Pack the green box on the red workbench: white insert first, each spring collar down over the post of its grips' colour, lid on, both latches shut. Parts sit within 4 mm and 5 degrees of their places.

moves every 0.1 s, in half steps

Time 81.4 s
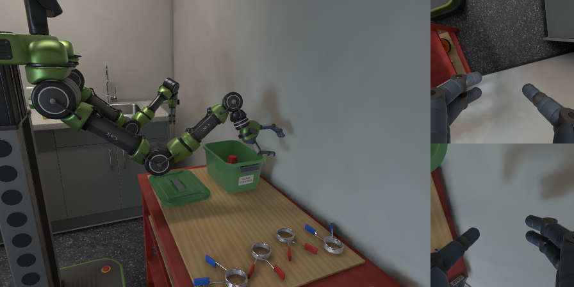C519 R561588502591541502538413532061t500461645i512538646m488539647e449600487 L439614677500600499497501600053t500536646i512465647m488465647e386608613

R498504352549578489500
R492510354549578489500
R486514356547578490500
R478518357547578490500
R472520359547580490500
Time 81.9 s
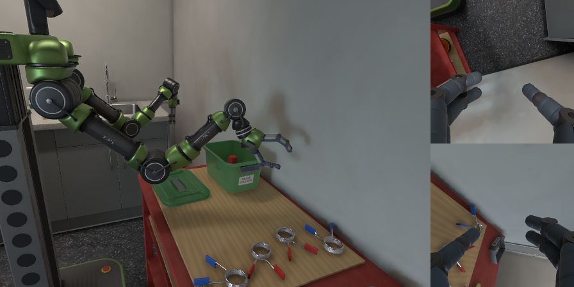C519 R560590473586539467534408481061t500461645i512538646m488539647e449603477 L439613677500600499497501600053t500536646i512465647m488465647e386608613

R468526362548580491500
R461530367548582491500
R456534371548582491500
R453536376550584493500
R451540380551586492500
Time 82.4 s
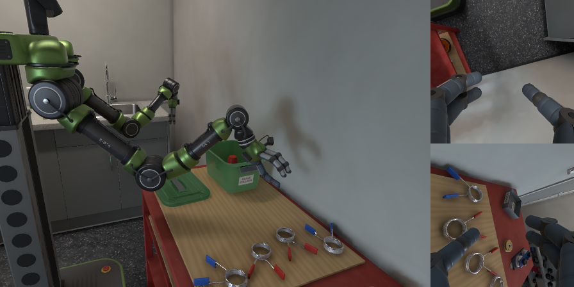C519 R553596448565549441510419443061t500461645i512538646m488539647e449604468 L439613677500600499497501600053t500536646i512465647m488465647e386608613

R448542387552588493500
R447544395554590492500
R449544404556592491500
R451544414557594490500
R456546423562594489500
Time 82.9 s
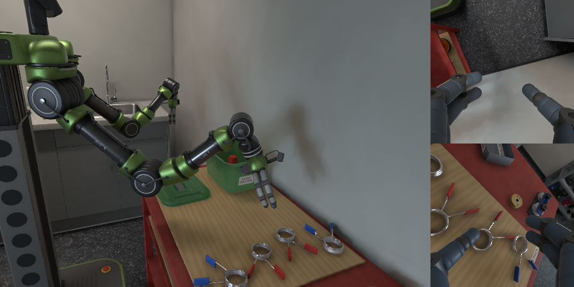C519 R543605426528570435463445425061t500461645i512538646m488539647e449603457 L439613676500600499497501600053t500536646i512465647m488465647e386608613

R463544433563596488500
R472540441566598488500
R484532452569598486500
R496526458571598485500
R508518467568592484500
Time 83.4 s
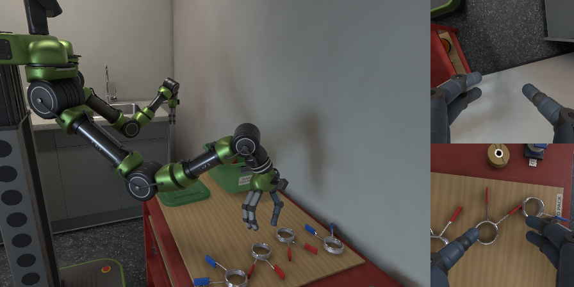C519 R536614414499593463416480450061t500461645i512538646m488539647e449600445 L439613676500600499497501600053t500536646i512465647m488465647e386608613

R517510472562582484500
R519504481549562486500
R513500490530538490500
hold
R500498500
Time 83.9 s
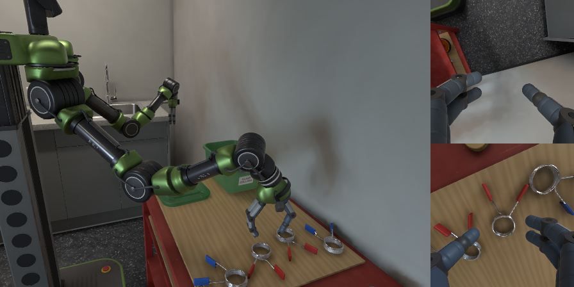C519 R540616411499600500400499490061t500461645i512538646m488539647e449596438 L439613676500600499497501600053t500536646i512465647m488465647e386608613

hold
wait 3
R497496502
hold
hold
R497498502
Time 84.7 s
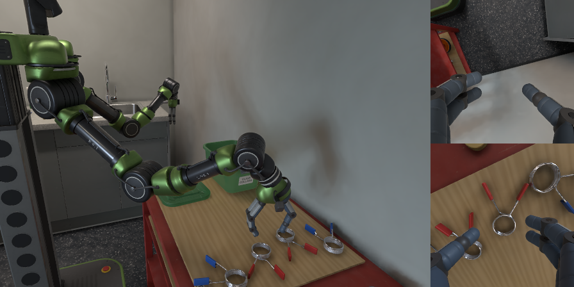C519 R540616411500600500400500491061t500461645i512538646m488539647e449596438 L439613676500600499497501600053t500536646i512465647m488465647e386608613

hold
hold
R495518514t500494501i500506501m500505500
R496540528500498500500
R495564544i500505500
R495576551499496498500t500498500
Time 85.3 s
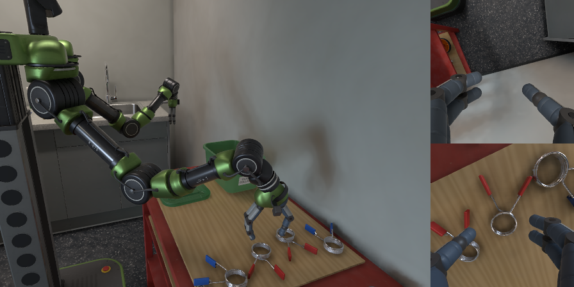C519 R539623415499600500400499490071t500456646i512544647m488543647e448599440 L439613676500600499497501600053t500536646i512465647m488465647e386608613

R494580549
R495578541
R495568526502498499500
R495560516
R496550508
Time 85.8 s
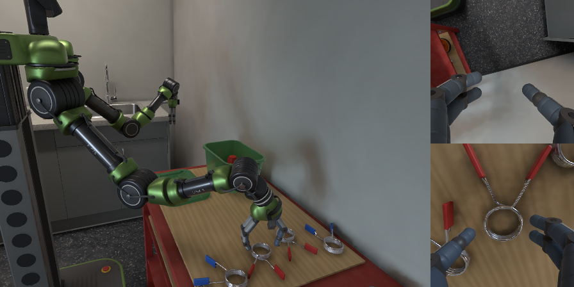C519 R539637422500600500401500488072t500455646i512544646m488543647e443607445 L439613676500600499497501600053t500536646i512465647m488465647e386608613

R498542504
R498528501
hold
hold
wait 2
Rt500504500i500496500m500496500
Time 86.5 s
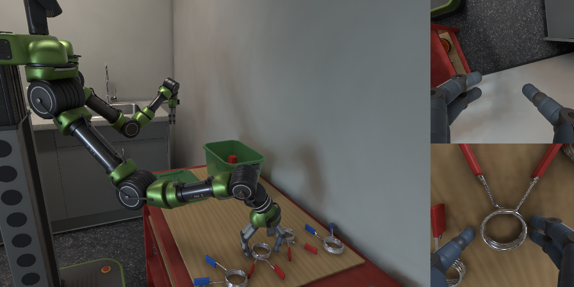C519 R539642422500600500401500488072t500455646i512544646m488543647e442608446 L439613676500600499497501600053t500536646i512465647m488465647e386608613

Rt500512500i500488500m500488500
Ri500488500
Rt500507500i500493500m500493500
Rt500505499i500496500m500497499
Rt500514496i500490498m500490498
Rt500523493i500482496m500483496
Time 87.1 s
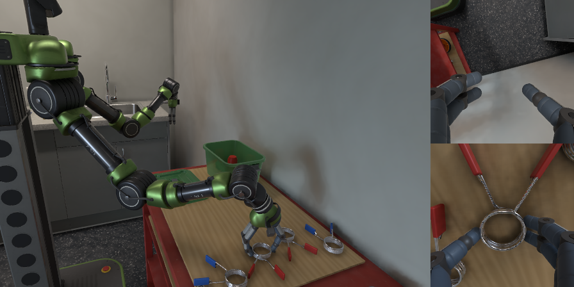C519 R539642422500600500401500488053t500465645i512535647m488535647e442608446 L439613676500600499497501600053t500536646i512465647m488465647e386608613

Rt500523493i500481496m500482496
R497492500t500524493i500478495m500479495
R496464501497500500500
R494432502494494502500
R481412504478472507500
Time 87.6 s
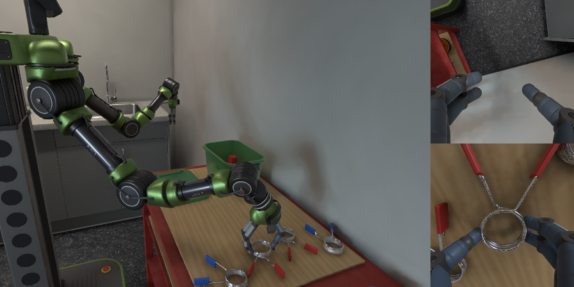C519 R539638422500600499401500488050t500467645i512535646m488534646e442607446 L439613676500600499497501600053t500536646i512465647m488465647e386608613

R469412508457446512500
R464424515440426517500
R469438518433414517500
R481442524430408517500
R495442531432404516500
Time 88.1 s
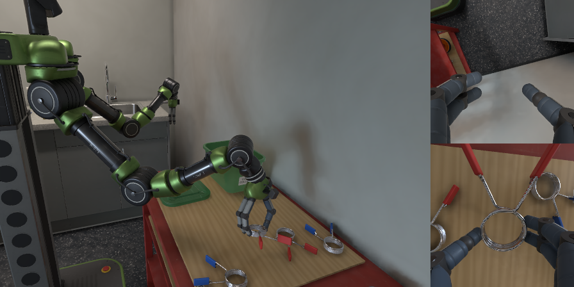C519 R533624423500593463417479448050t500467645i512535646m488534646e444608452 L439613676500600499497501600053t500536646i512465647m488465647e386608613

R510438540432404513500
R520434547434406512500
R528430559437408509500
R536428568439408508500
R541430579440410507500
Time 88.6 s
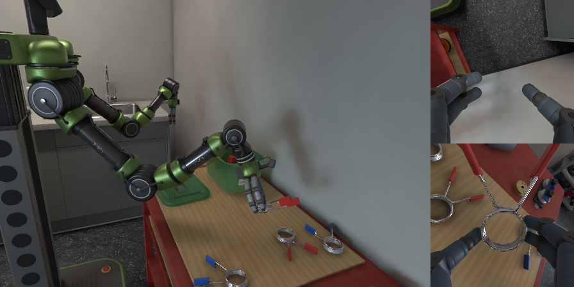C519 R537612431525572435459447426050t500467645i512535646m488534646e443609462 L439613676500600499497501600053t500536646i512465647m488465647e386608613

R543430588443412507500
R543432595445416506500
R543432602446418505500
R540436607448420504500
R537438614448422504500
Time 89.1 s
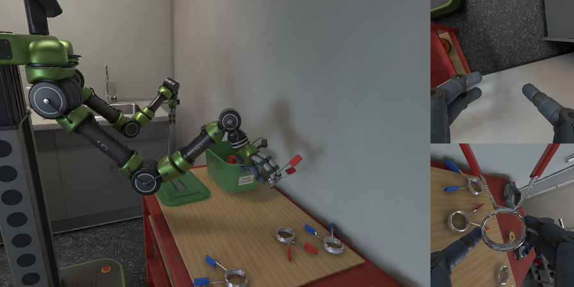C519 R548597451565546439507417445050t500467645i512535646m488534646e444609471 L439613677500600499497501600053t500536646i512465647m488465647e386608613

R531442619451424504500
R527444624451424504500
R523448625451426504500
R520452627451428504500
R514458629449428505500
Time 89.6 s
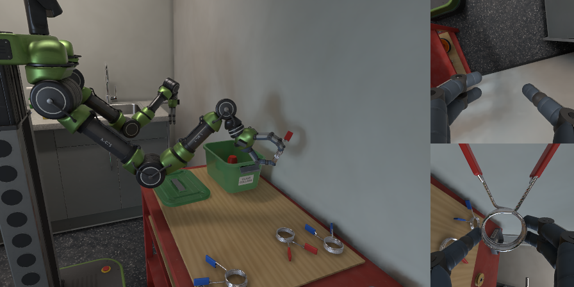C519 R555586476589532467529405486050t500467645i512535646m488534646e445607480 L439613677500600499497501600053t500536646i512465647m488465647e386608613

R508462631449430505500
R500466632448430507500
R494470634448430507500
R489474633446430508500
R482480633444430509500
